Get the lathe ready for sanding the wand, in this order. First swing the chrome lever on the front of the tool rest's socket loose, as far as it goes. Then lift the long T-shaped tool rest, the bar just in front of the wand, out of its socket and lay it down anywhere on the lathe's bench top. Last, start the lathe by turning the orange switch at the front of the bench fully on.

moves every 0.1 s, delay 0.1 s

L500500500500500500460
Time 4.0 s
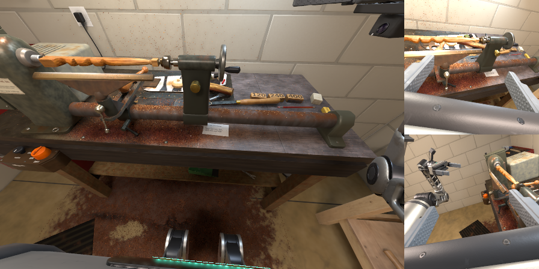C549 R534502308400507505506510599110e602565281 L427509291547529583588496452110e379561237

L499501504498499500460
L497502509496497501460
L495505515493495501466
L492511520489493501500
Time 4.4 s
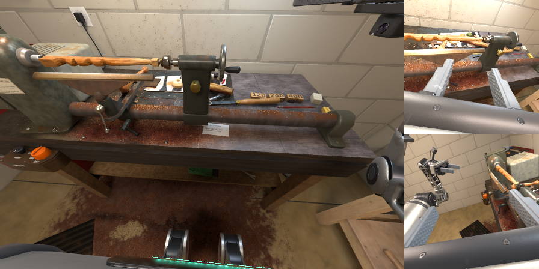C549 R534502308400507505506510599110e602565281 L426509293544533583589494455042e378559237

L493517522486492502500
L496522521485492502500
L498525519484491502500
L500527518484491502500
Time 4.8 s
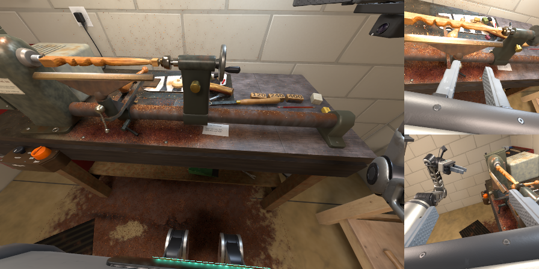C549 R534502308400507505506510599110e602565281 L424518303534552578594488468036e376552237

L504529517485492503500
L506530515485492503500
L508531514485491503500
L509532513485490503500
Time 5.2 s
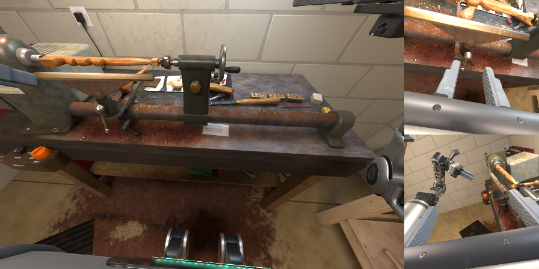C549 R534502308400507505506510599110e602565281 L426531310521571567598486484036e373542239

L510533512485490503500
L511534512486490503500
L511536511487489503500
L511538510489488504500
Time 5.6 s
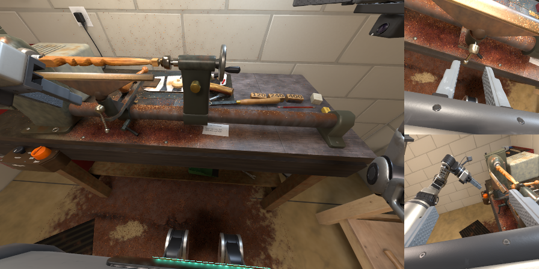C549 R534502308400507505506510599110e602565281 L430546316508585552599489502036e373530247

L507540508493486505500
L501543506498485506500
L497540506502489506500
L495533508504494504500
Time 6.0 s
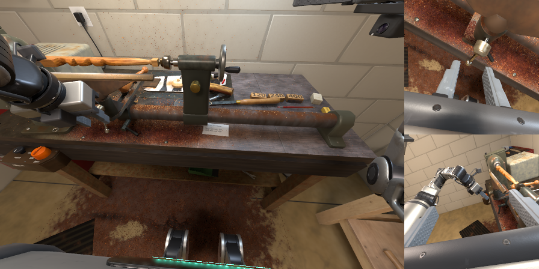C549 R534502308400507505506510599110e602565281 L432565319491589544597498524036e375520257

L495526508503497502500
L497520507e503496505
L499512505
hold
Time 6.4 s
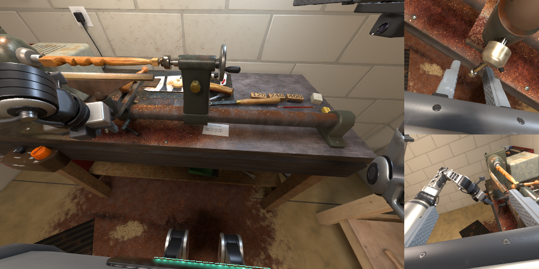C549 R534502308400507505506510599110e602565281 L431576323486588546596500528036e376519261

L500500500
hold
L500500500500500500464
L500500500
hold
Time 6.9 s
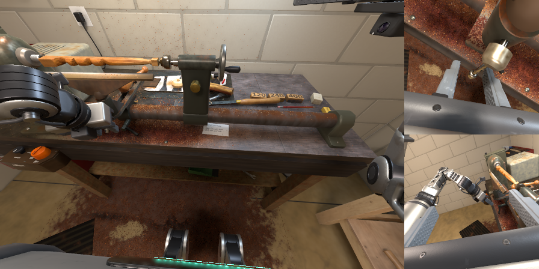C549 R534502308400507505506510599110e602565281 L430576323486587547596500528022e376519261

hold
hold
L500500500500499498500
L502500500500499495500
L506500499500499490500
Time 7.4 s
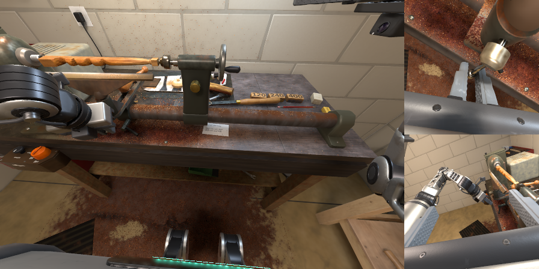C549 R534502308400507505506510599110e602565281 L431576323487588547596499527013e376519261

L510499499499500486500
L515499499499501483500
L519498498499501480500
L520497498499501479500
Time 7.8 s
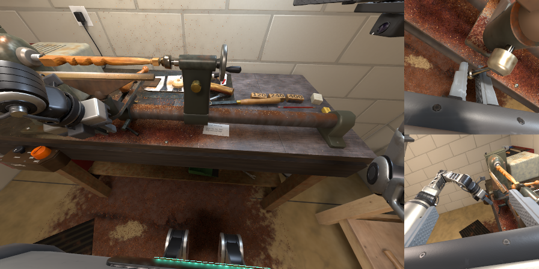C549 R534502308400507505506510599110e603565281 L433576323501589545594484529014e375524255

L520495498499501479500
L519494498499501480500
L517493499499501480500
L515492499499501481500
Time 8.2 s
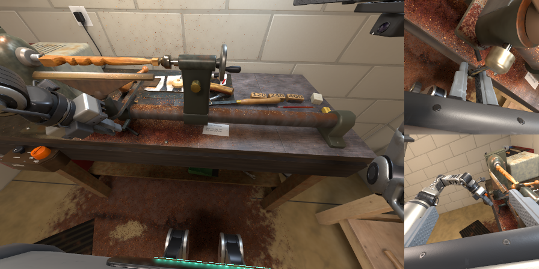C549 R534502308400507505506510599110e602565281 L439575322527586543586458529013e373532248

L512492499500500481500
L510492499499500481500e501513486
L508492499499500482500e501510487
L508492499499500482500
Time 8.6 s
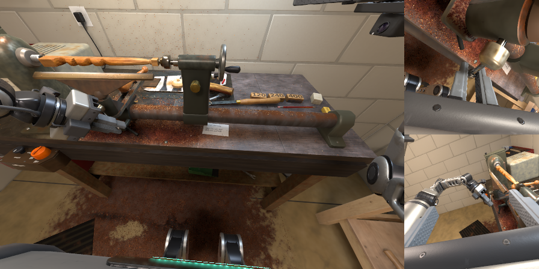C549 R534502308400507505506510599110e602565281 L444572322551575542571436529013e373538242

L507491499499500482500
L507491499499499482500
L506490499499499481500
L505490500498500481500
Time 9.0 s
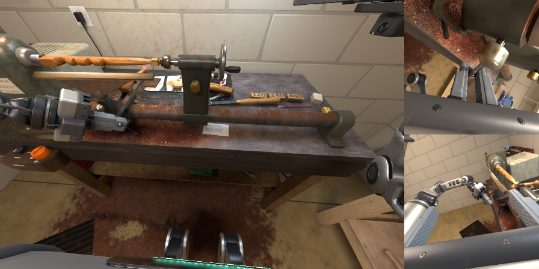C549 R534502308400507505506510599110e602565281 L447568322569559541551420531013e374543237

L504490500498500482500
L504490500499499483500
L503490500499499483500
L502491500499500486500
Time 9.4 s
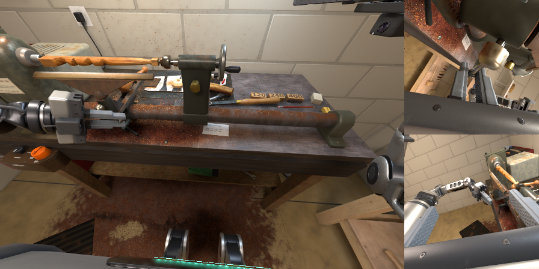C549 R534502308400507505506510599110e602565281 L449563322583539540527409532013e375549234

L501494500499500490500
L501494500500499493500
hold
hold
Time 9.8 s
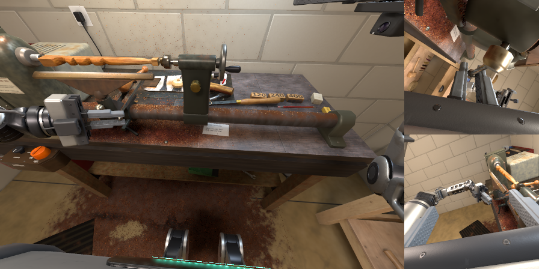C549 R534502308400507505506510599110e602565281 L450561322588527540513407534013e377554232

Re503499497
Re515493490
Re525487483
R501500499e528483480
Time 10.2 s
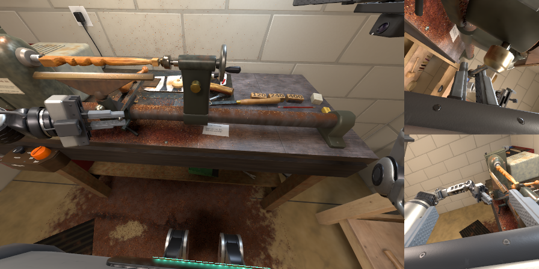C549 R534502308400507505506510599110e605564279 L450562322588526540513407534013e377554232

Re526481480
Re524481479
Re521478481
Re519479481
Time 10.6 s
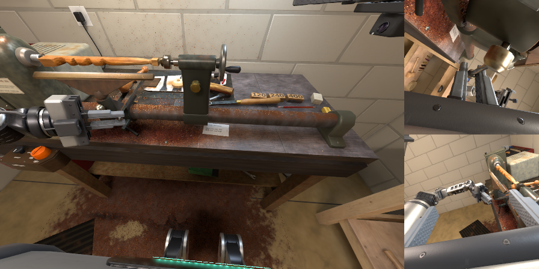C549 R534502308400507505506510599110e617555270 L450562322588526540513407534013e377554232

Re516478483
Re514478484
Re512478485
Re510478486
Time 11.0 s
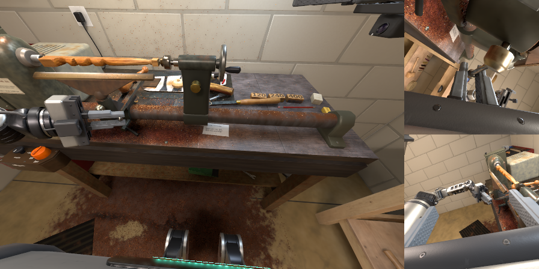C549 R534502308400507505506510599110e624546263 L450562322588526540513407534013e377554232

R500504500501501500460 L501494500500500499527
R498510502502503501460e504497490
R494520506504507501460 L496499497
R490530510506510501478 L487503494499500501500
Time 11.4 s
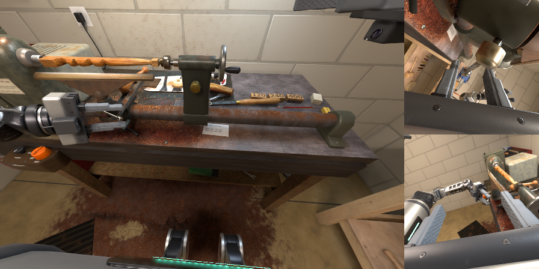C549 R534504308400506508508509599072e627540258 L450560322588526540512406533040e377553233

R488536512508512502500 L482498491497499502500
R488540513509513503500 L483490490492498503500
R487542513509514503500 L487484491488497505500
R486542512509515502500 L492482494485496507500
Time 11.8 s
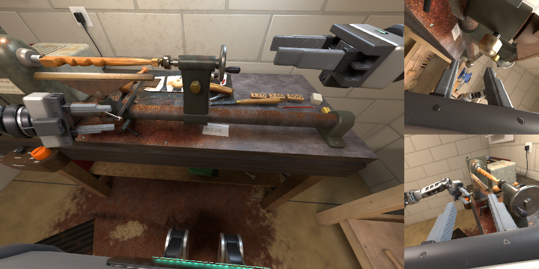C549 R529520313403501525525498597050e629544251 L443558318587530540514409539040e378554228

R486541509509515502500 L495481498484495507500
R487540507509515502500 L496481501484495506500
R487539505508515501500 L497482504483495506500
R487537502508515501500e494514506 L497483506483495507500
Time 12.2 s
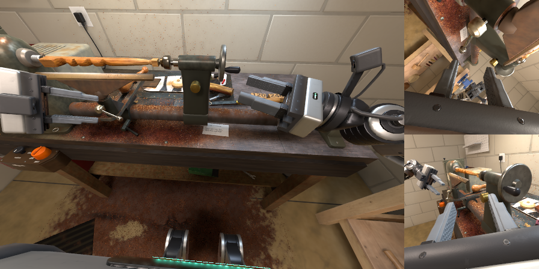C549 R522538318412493546547486587050e627552248 L440550317580548537519423560040e375546232

R487536499508515501500 L496483508483495507500
R487537497506515501500 L496484509484495506500
R486534493506515501500 L496485511484495506500
R486532489506516500500 L495486512484495507500
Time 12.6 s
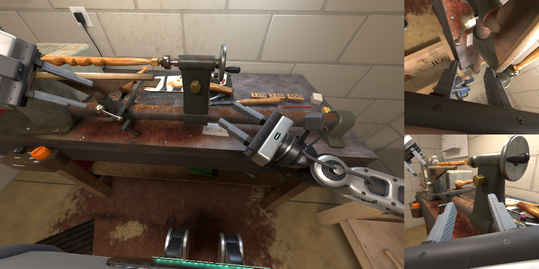C549 R516555317425485564566478572050e622562251 L438542320571564528520443580040e373534244

R487529486506516500500 L494487514484495507500
R488525483505515500500 L494489514484495507500
R489519483504512500500 L493490515484495507500
R492512486503508500500 L492492515483494507500
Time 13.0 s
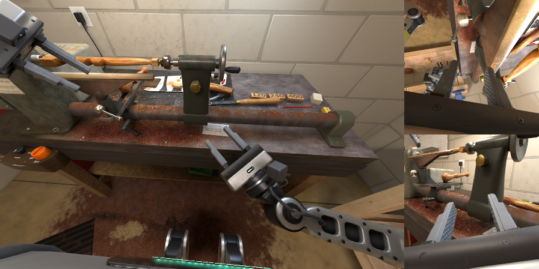C549 R510568311442478578581472552050e611580246 L436536326562577515518467593040e375520256

R496506491502505500500 L492494516483494506500e514477527
L492495516484495506500e516480528
R499501500 L493498515484496507500e519479527
L493501515484495507500e522476525
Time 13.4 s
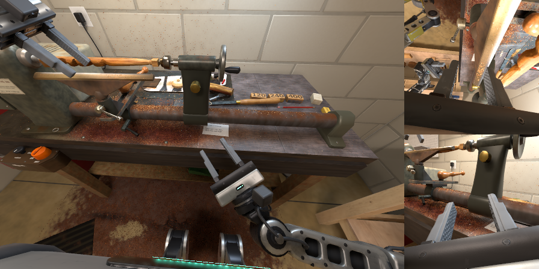C549 R508571307449475582585470543050e606586243 L432533333554584499512494599040e381509269

L494504513485495507500e522478522
R500499500 L495509510486496506500e521483521
L499515507489496505500e516489515
L505520502493497503500e508496508
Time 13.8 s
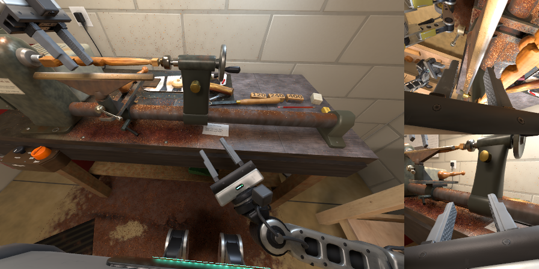C549 R508571307449475582585470544050e605586243 L429535339546587481505519598040e391500279

L508521497496499502500
L508520495
L506514496
L503506498
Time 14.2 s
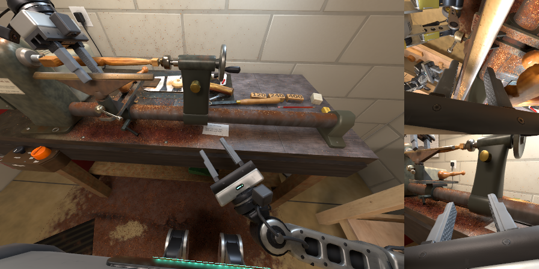C549 R508571307449475582585470544050e606586243 L432544338543587476502526596040e392500281

hold
hold
hold
L500500500500500500460
hold
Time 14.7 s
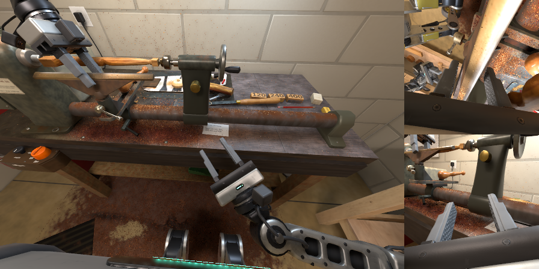C549 R508571307449475582585470544050e606586243 L433546338543587476502526597040e392500281

hold
hold
L500495501
L500486501
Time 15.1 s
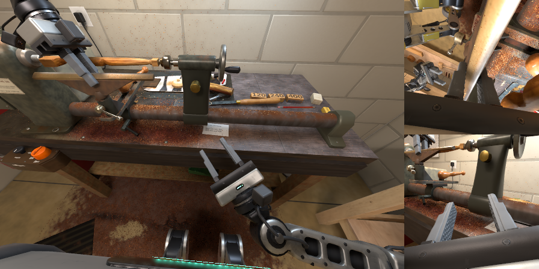C549 R508571307449475582585470544050e606586243 L433546338543587475502527596018e392500281

L500473501
L500463501
L501461501
L501464500
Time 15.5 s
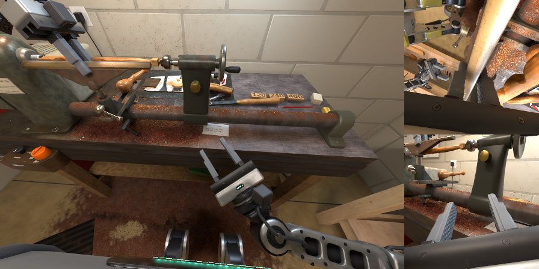C549 R508571307449475582585470544050e606586243 L433536338543587475501527596018e394497281

L506474498502499499500e502494497
L515486493502498497500
L524501489502496495500
L534513486503495494500
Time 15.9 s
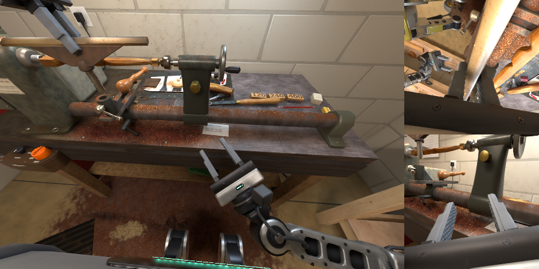C549 R508571307449475582585470544050e606586243 L436526337545587478500525597018e395494280

L540521484503495494500
L542523483503494493500e487512490
L543523482503494492500
L543522482503494492500
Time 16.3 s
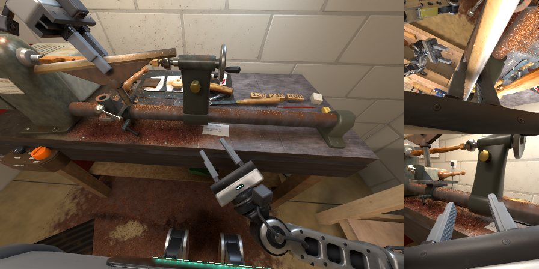C549 R508571307449475582585471544050e606586243 L453535330554583486494520598017e389497274

L545521483503493493500
L545521483504493493500e499503501
L545520484504493493500e502502505
L545519484504493492500
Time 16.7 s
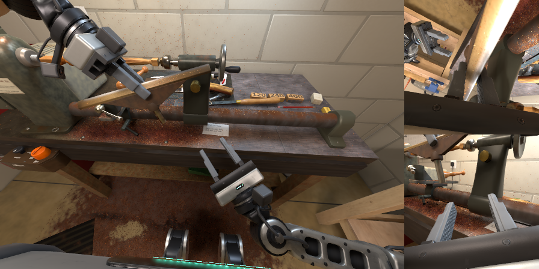C549 R508571307449475582585470544050e606586243 L473546322564577497486516598017e387499273

R499499502500502500500 L544519484503493492500
R497498507499504498500 L543519485503494493500
R493497512498507496500 L536516488503495495500e527476516
R491495517498510494500 L525511491502496496500e525478511
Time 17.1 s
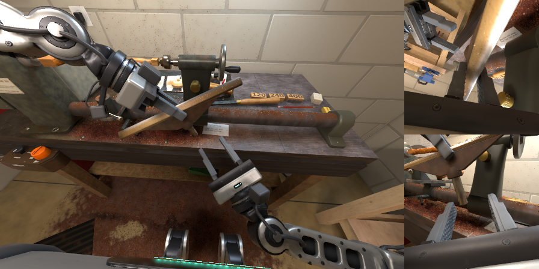C549 R507571308451476584586470541050e604587243 L493555316571569508477512596017e393495278

R490495516498510493500 L514506495502498497500
R491497513498508495500 L505502498
R495498508498505497500
R498499503
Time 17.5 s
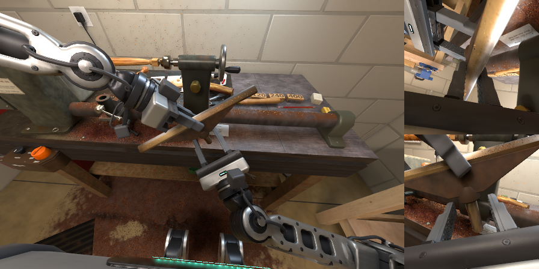C549 R503569315462483591588463530050e592594247 L500559313574566512474511596017e401488282

hold
hold
R499500501502499501460
R499500501504499501460
